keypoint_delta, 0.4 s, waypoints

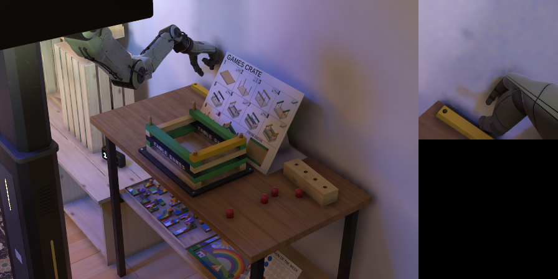R -9 1165 2450, 21 97 15, 79 -25 56, 17, tips 20 31 149, 20 82 150, 8 53 90, -13 48 80. Base. Camera 1289, 0 52 85, 100 0 0

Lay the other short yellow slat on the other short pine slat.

R504574498494501496501500501t500500500i500501500m500500500r500500499
